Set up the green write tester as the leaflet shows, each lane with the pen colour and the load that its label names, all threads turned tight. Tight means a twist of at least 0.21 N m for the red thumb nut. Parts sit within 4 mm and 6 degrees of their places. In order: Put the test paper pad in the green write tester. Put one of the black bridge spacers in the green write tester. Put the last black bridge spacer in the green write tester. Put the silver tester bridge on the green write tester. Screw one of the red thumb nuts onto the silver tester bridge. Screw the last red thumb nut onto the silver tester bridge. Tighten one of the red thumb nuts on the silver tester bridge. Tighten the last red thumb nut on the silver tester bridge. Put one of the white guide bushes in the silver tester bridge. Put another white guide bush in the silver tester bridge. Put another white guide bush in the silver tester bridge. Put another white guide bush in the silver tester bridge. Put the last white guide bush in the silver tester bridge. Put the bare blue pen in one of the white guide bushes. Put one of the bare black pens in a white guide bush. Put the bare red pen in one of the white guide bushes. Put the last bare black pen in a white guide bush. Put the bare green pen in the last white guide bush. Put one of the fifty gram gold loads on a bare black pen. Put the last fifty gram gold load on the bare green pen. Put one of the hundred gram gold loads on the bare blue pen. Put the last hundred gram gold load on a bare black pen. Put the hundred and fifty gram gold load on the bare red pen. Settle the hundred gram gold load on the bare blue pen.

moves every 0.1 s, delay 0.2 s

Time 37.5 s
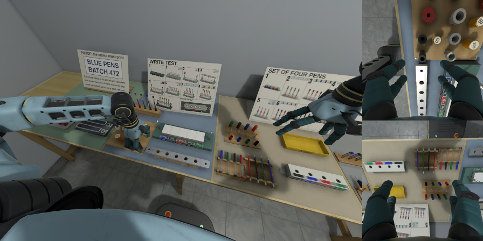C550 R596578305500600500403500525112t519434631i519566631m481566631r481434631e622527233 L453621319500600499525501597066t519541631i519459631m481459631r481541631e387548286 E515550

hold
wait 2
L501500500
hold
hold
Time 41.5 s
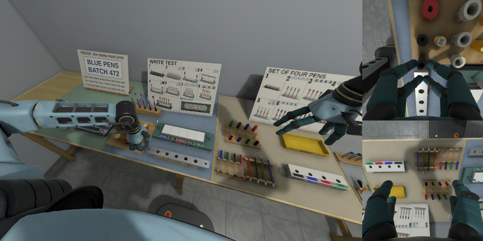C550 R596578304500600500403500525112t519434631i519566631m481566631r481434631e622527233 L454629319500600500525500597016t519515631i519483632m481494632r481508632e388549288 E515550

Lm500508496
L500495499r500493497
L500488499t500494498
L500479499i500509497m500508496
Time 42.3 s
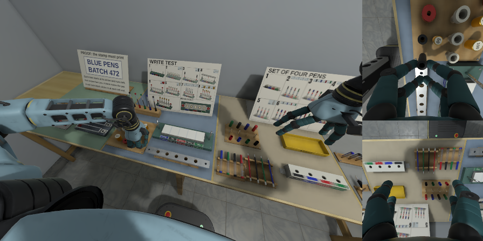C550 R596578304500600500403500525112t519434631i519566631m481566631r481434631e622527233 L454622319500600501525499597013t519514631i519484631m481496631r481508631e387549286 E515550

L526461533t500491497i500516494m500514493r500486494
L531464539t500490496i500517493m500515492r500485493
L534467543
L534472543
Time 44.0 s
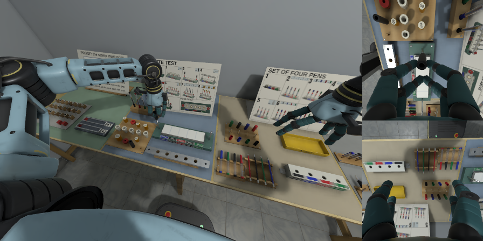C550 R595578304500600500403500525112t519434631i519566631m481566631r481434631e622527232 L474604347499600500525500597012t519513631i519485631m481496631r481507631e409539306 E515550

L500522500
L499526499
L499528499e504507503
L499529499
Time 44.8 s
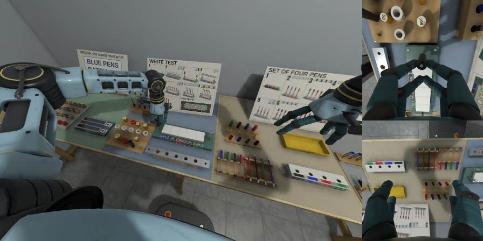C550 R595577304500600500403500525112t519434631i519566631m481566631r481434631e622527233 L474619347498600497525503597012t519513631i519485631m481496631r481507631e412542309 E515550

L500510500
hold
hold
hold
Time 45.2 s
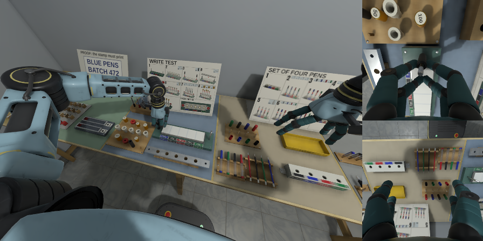C550 R595577304500600500403500525112t519434631i519566631m481566631r481434631e622527233 L474624347498600497525503597012t519513630i519484631m481496631r481507631e413545310 E515550

hold
Lt500495498i500509497m500508496r500492497
Lt500499500i500499500m500499500r500499500
L499499499t500502500i500498500m500498500r500502500
Lt500504500i500496500m500496500r500504500
Lt500511500i500491500m500485500r500514500
Lt500512500i500490499m500483500r500514500
Lt500506500i500496499r500512500
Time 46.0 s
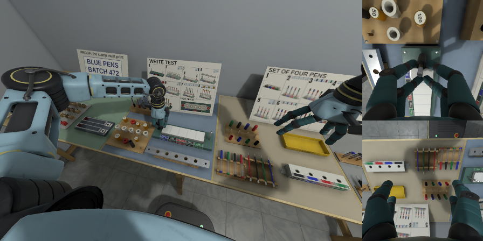C550 R595578304500600500403500525112t519434631i519566631m481566631r481434631e622527232 L474624347498600497525503597017t519515631i519481632m481493631r481509631e413545309 E515550

hold
Li500502500
hold
L500495499
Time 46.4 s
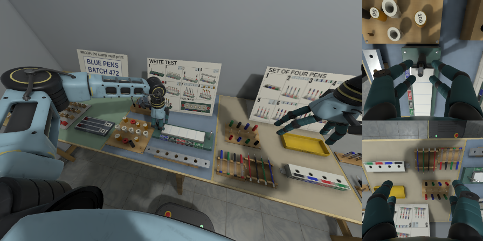C550 R595577304500600500403500525112t519434631i519566631m481566631r481434631e622527232 L474624347498600497525503597034t519524631i519474631m481477631r481523631e413545309 E515550

L500487499
L499473499500499499500
L497458498499497497500
L489451492499494494500
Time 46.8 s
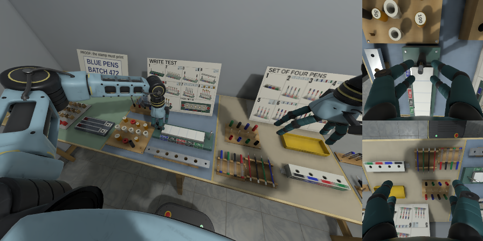C550 R595577304500600500403500525112t519434631i519566631m481566631r481434631e622527232 L474622347498600497525503597032t519524631i519476631m481476631r481524631e413545309 E515550

L477451482499492492500
L463465472499490490500
L453484465499490489500
L448502460499489489500
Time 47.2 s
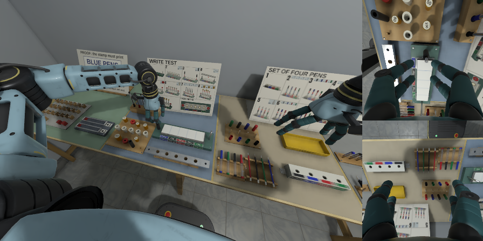C550 R595578304500600500403500525112t519434631i519566631m481566631r481434631e622527232 L470607344505600497519502598032t519524631i519476631m481476631r481524631e406541304 E515550

L447515459499489489500
L449523460499490490500
L454530464500491492500
L465533471500494494500
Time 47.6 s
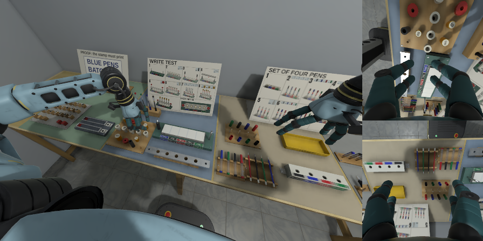C550 R596577304500600500403500525112t519434631i519566631m481566631r481434631e622527233 L454607332519598499506500600032t519524631i519476631m481476631r481524631e387547286 E515550

L479531482500496496500
L490524491
hold
hold
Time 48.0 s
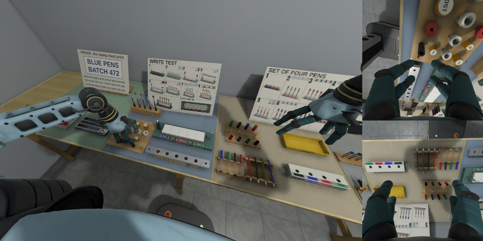C550 R596577305500600500403500525112t519434631i519566631m481566631r481434631e623527233 L443617323526597501499499600032t519524631i519476631m481476631r481524631e379554267 E515550

hold
hold
hold
hold
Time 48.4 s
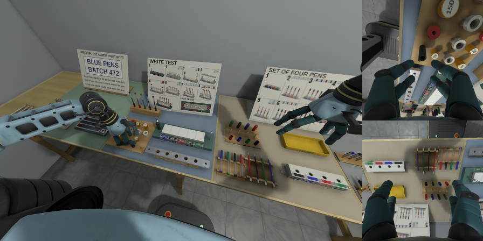C550 R596577305500600500403500525112t519434631i519566631m481566631r481434631e622527233 L443620323526597501499500600032t519524631i519476631m481476631r481524631e378555265 E515550

L501508500
L501516500500499500500
L501521499
L501520499
L500514499500500500500
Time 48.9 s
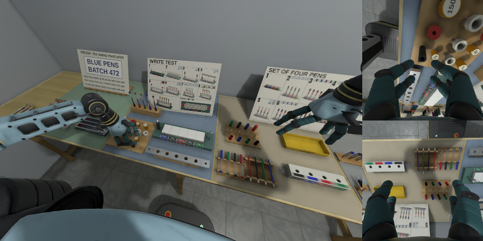C550 R596577305500600500403500525112t519434631i519566631m481566631r481434631e622527233 L443622323526597501499500600032t519524631i519476631m481476631r481524631e379554266 E515550

L500507499
hold
hold
hold
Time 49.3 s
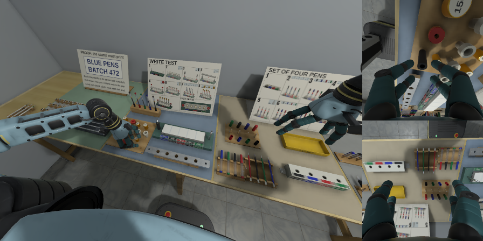C550 R596577305500600500403500525112t519434631i519566631m481566631r481434631e622527233 L443627323526597500498500600032t519524631i519476631m481476631r481524631e379554268 E515550

Lt500496500i500505500m500505500r500495500
hold
Lt500496500m500505500r500495500
Lt500496500i500505500m500505500r500495500
Lt500496500i500505500m500505500r500495500
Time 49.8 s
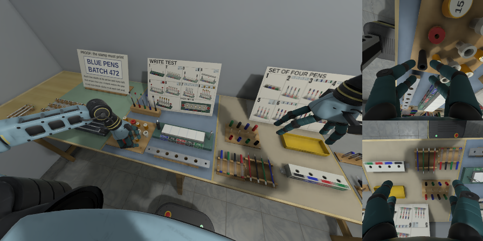C550 R596577305500600500403500525112t519434631i519566631m481566631r481434631e622527233 L443628323526597500498500600025t519520631i519479631m481480631r481520631e379554268 E515550

Lt500496500m500505500r500495500
Lt500496500i500505500m500505500r500495500
Lt500496500i500505500m500505500r500495500
Lt500501500i500499500m500505500r500495500
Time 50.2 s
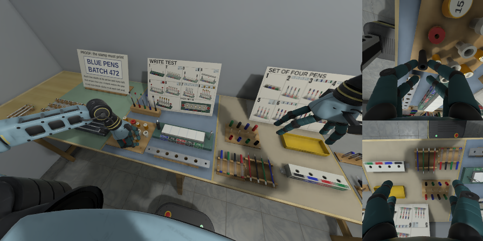C550 R596577305500600500403500525112t519434631i519566631m481566631r481434631e622527233 L443628323526597500498500600016t519516631i519484631m481485631r481515631e379554268 E515550

Li500499500m500505500r500495500
Lm500505500r500495500
Lm500505500r500495500
Lt500498500i500504499m500502499r500498499
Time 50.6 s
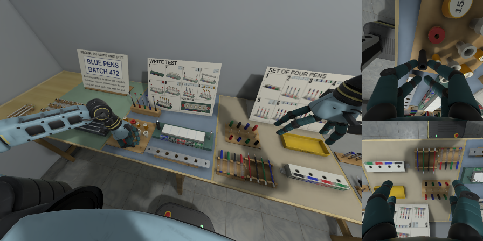C550 R596577305500600500403500525112t519434631i519566631m481566631r481434631e622527233 L443628323526597501498500600017t519517631i519483632m481491631r481509631e379554268 E515550

Lt500494498i500511496m500507496r500492496
Lt500490497i500517494m500513493r500487493
Lt500489496i500517493m500515492r500485492
L500498499
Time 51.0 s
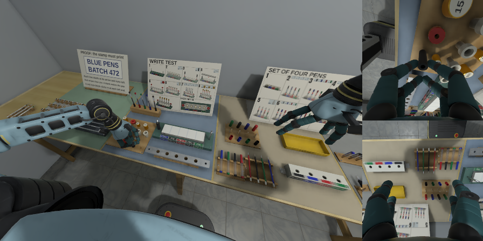C550 R596577305500600500403500525112t519434631i519566631m481566631r481434631e622527233 L443628323526597500498500600014t519516631i519486631m481494630r481506630e379554268 E515550

L500491499
L500482499
L501473499
L504467499
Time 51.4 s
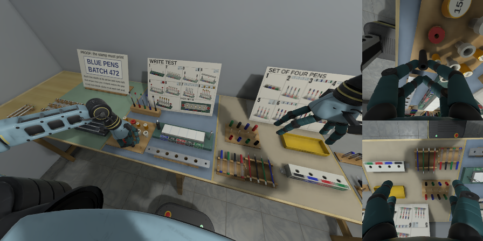C550 R596577305500600500403500525112t519434631i519566631m481566631r481434631e622527233 L443626323526597500498500600012t519515631i519486631m481495630r481506630e379554268 E515550

L518464501
L534465502
L550471503
Re500500501 L560478504e523479552
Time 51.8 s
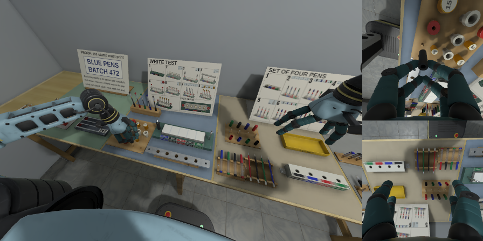C550 R596577305500600500403500525112t519434631i519566631m481566631r481434631e623527233 L446616323526597501498500600012t519515631i519486631m481495630r481506630e379554267 E515550

L565483504
L566485504
L566486504
L567487504
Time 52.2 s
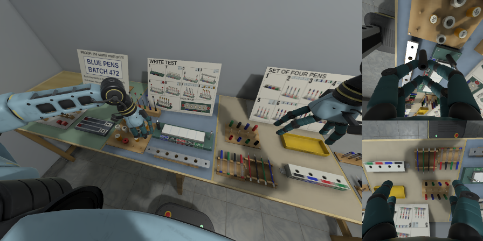C550 R596578305500600500403500525112t519434631i519566631m481566631r481434631e622527233 L465608325525597500498500600012t519515631i519486631m481495630r481506630e385548282 E515550

L568487504e551479545
L568487504e555480540
L568486504
L568486504
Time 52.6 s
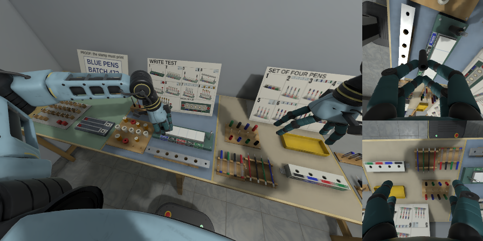C550 R596578304500600500403500525112t519434631i519566631m481566631r481434631e622527233 L487604327525597500498500600012t519515631i519486631m481495630r481506630e400541299 E515550

L568487504
L568487505
L567487505
L566489505
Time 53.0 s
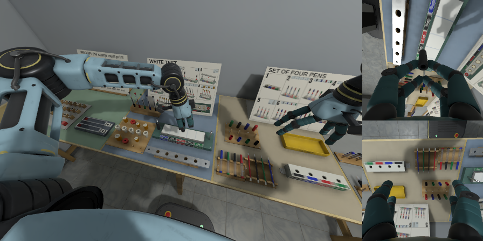C550 R595578304500600500403500525112t519434631i519566631m481566631r481434631e622527233 L510600329525597500499500600012t519515631i519486631m481495630r481506630e419536311 E515550

L564495504
L559502504
L542511503
L524516502
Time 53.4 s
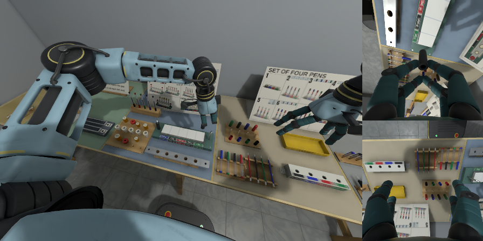C550 R595578304500600500403500525112t519434631i519566631m481566631r481434631e622527233 L531597331525597500499501600012t519515631i519486631m481495630r481506630e440534315 E515550

L509514501
L501508500
hold
hold
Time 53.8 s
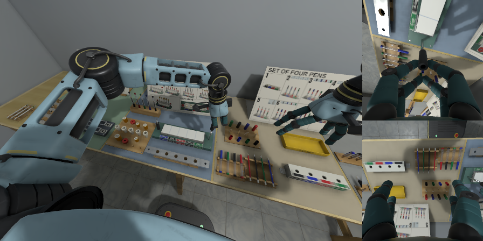C550 R595578304500600500403500525112t519434631i519566631m481566631r481434631e622527232 L540601332525597500499500600012t519515631i519486631m481495630r481506630e451537316 E515550

hold
hold
hold
L498499500
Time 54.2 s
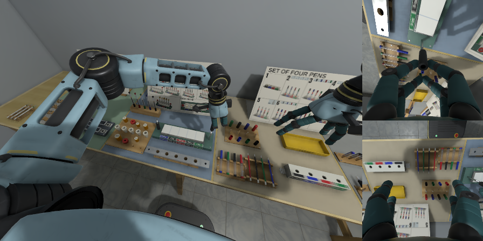C550 R595578304500600500403500525112t519434631i519566631m481566631r481434631e622527232 L540602332526597501498500600012t519515631i519486631m481495630r481506630e451538316 E515550

hold
hold
L498499499
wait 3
L499502497e503499500
L500505496e503497499
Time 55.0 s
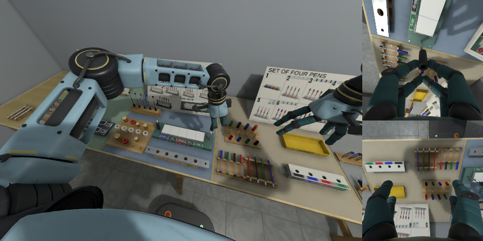C550 R595578304500600500403500525112t519434631i519566631m481566631r481434631e622527232 L540602332526597501498500600012t519515631i519486631m481495630r481506630e451538316 E515550

L500511496e504501500
L499516498e504506501
L499522499e504512502
L499526499
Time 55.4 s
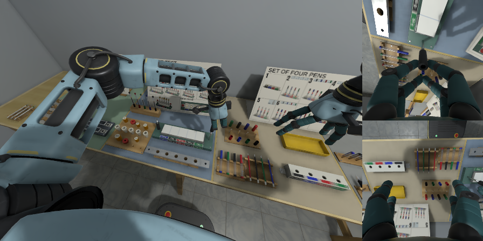C550 R595578304500600500403500525112t519434631i519566631m481566631r481434631e622527233 L540604331526597501498500600012t519515631i519486631m481495630r481506630e452537316 E515550

L498529499
L499529499
L499528499
L499527499501500500500
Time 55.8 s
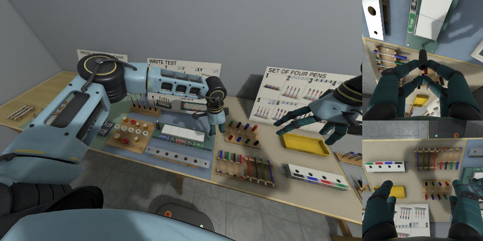C550 R595578304500600500403500525112t519434631i519566631m481566631r481434631e622527232 L540613331526597500498500600012t519515631i519486631m481495630r481506630e452541316 E515550

L498522499
L499516499
L499509499
L499504499
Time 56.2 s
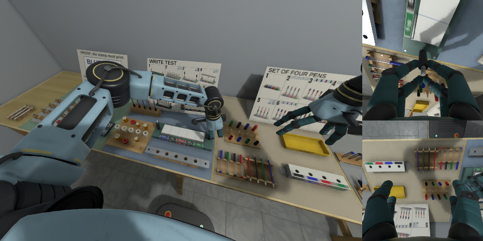C550 R595578304500600500403500525112t519434631i519566631m481566631r481434631e622527232 L540622331525597501499499600012t519515631i519486631m481495630r481506630e454545316 E515550

hold
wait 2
Lt500495498i500508497m500507497r500493497
Lt500500499i500501500m500499500r500499500
Lt500502500i500498500m500498500r500502500
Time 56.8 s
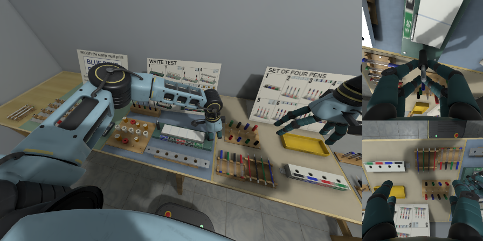C550 R595578304500600500403500525112t519434631i519566631m481566631r481434631e622527232 L540623331525597501498499600012t519515631i519486631m481495630r481506630e454546316 E515550

Lt500504500i500496500m500496500r500504500
Lt500510500i500489499m500485500r500515500
Lt500521501i500480500m500475501r500525501
Lt500514500i500484500r500523500
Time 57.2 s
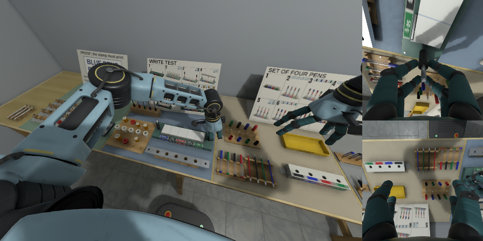C550 R595578304500600500403500525112t519434631i519566631m481566631r481434631e622527232 L540623331526597501498499600019t519518631i519483631m481491630r481509630e454546317 E515550

Lm500485500r500515500
hold
Lr500503500
L499495500
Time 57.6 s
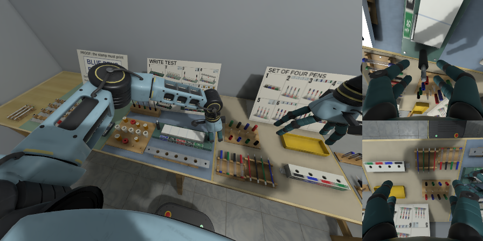C550 R595578304500600500403500525112t519434631i519566631m481566631r481434631e622527232 L540623331526597501498499600051t519534631i519467631m481468631r481532631e454546317 E515550

L499488499
L496475498500501501500
L492463496500502503500
L482459491500504504500
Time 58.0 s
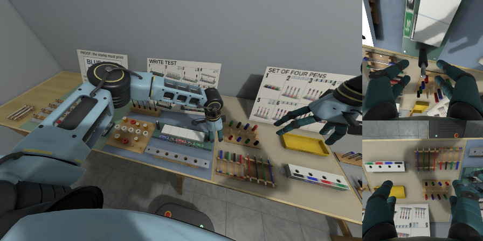C550 R595578304500600500403500525112t519434631i519566631m481566631r481434631e622527232 L540621331526597501499499600052t519534631i519466631m481466631r481534631e454546316 E515550

L467465484500506506500
L454480478500508507500
L445496474500509509500
L442508472500509509500
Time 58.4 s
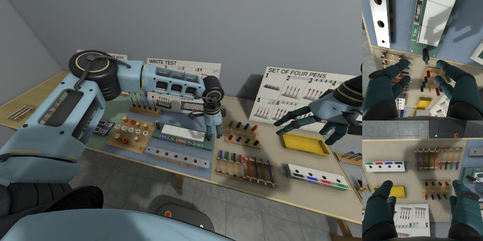C550 R595578304500600500403500525112t519434631i519566631m481566631r481434631e622527233 L533609328521598501503499600052t519534631i519466631m481466631r481534631e449539316 E515550

L441515471500509510500
L442518471500509510500e467496495
L442520471500509510500e469497494
L446524473500508509500
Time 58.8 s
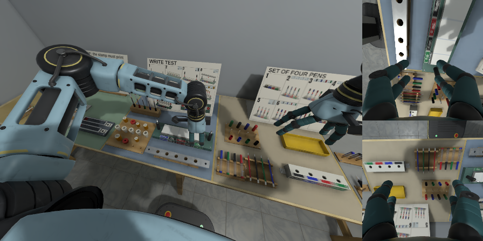C550 R595578304500600500403500525112t519434631i519566631m481566631r481434631e622527232 L515612319512599500513499599052t519534631i519466631m481466631r481534631e436536315 E515550

L451529476500507508500
L463532481500506506500
L477530488
L489522494
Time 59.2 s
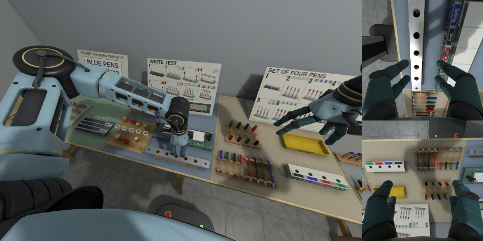C550 R595578304500600500403500525112t519434631i519566631m481566631r481434631e622527233 L498620310503600500522500598052t519534631i519466631m481466631r481534631e426536313 E515550

L496513497
L499505499500500501500
L499501499
hold
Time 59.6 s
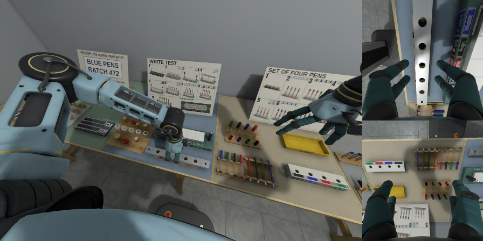C550 R595578304500600500403500525112t519434631i519566631m481566631r481434631e622527233 L494627308501600499524500597052t519534631i519466631m481466631r481534631e425539313 E515550

hold
L499508499
L499516498501500500500
L499522498
L500522498
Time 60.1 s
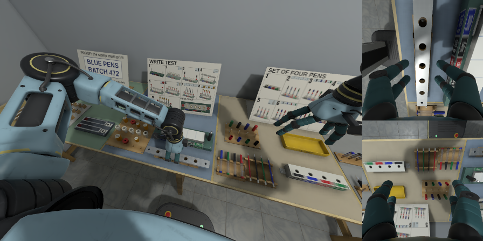C550 R595578304500600500403500525112t519434631i519566631m481566631r481434631e622527233 L494628308500600499524500597052t519534631i519466631m481466631r481534631e425540314 E515550

L500515499
hold
L499502499
hold
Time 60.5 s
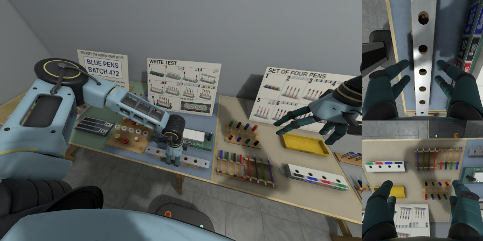C550 R595578304500600500403500525112t519434631i519566631m481566631r481434631e622527233 L494635308500600500524500597052t519534631i519466631m481466631r481534631e427543315 E515550

hold
hold
Lt500488500i500512500m500512500r500488500
hold
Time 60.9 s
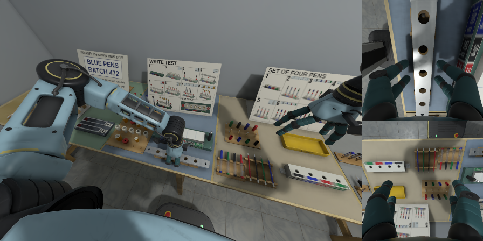C550 R595578304500600500403500525112t519434631i519566631m481566631r481434631e622527233 L494635308500600500524500597052t519534631i519466631m481466631r481534631e427544315 E515550

Lt500488500i500512500m500512500r500488500
Lt500498500i500503499m500503499r500497499
Lt500494498i500510497m500510497r500490497
Lt500488496i500520493m500520493r500480493
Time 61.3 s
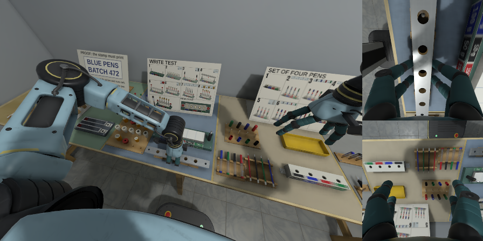C550 R595578304500600500403500525112t519434631i519566631m481566631r481434631e622527233 L494635308500600500524500597030t519523631i519477631m481477631r481523631e427544315 E515550

Lt500484494i500525490m500525490r500475490
hold
L499495499
L499487499
L501476503e496485497
L503465510
L505458522
L509456535
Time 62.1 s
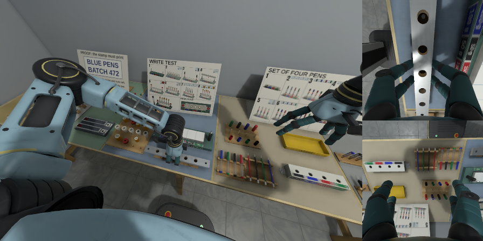C550 R595578304500600500403500525112t519434631i519566631m481566631r481434631e622527232 L494632308500600500524500597028t519522630i519478630m481478631r481522631e426542314 E515550

L511457545
L513460551
L514465553
L514471553
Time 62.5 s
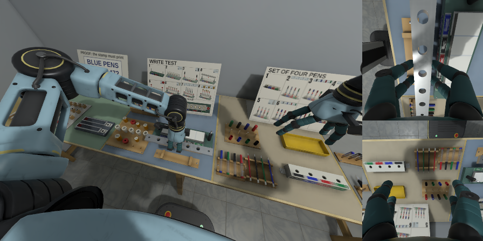C550 R595578304500600500403500525112t519434631i519566631m481566631r481434631e622527233 L497619318500600500524500597028t519522630i519478630m481478631r481522631e425536313 E515550

L511483544
L507498530
L504507515
L501507506
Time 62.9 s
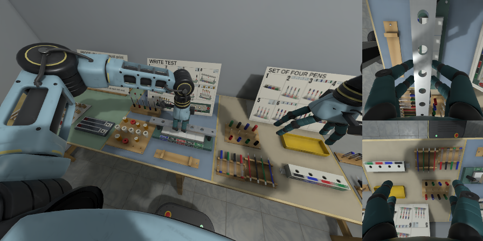C550 R595578304500600500403500525112t519434631i519566631m481566631r481434631e622527232 L501609335500600499524501597028t519522630i519478630m481478631r481522631e430535314 E515550

hold
hold
hold
L499505499
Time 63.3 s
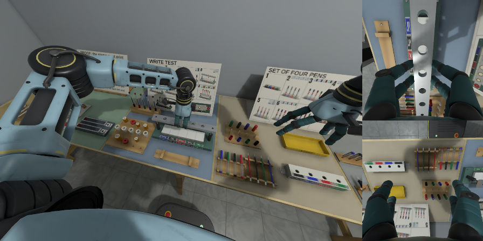C550 R595578304500600500403500525112t519434631i519566631m481566631r481434631e622527232 L502611339500600500524500597028t519522630i519478630m481478631r481522631e432536314 E515550

L499510499
L499515499
L498515499
L499511499e503503501
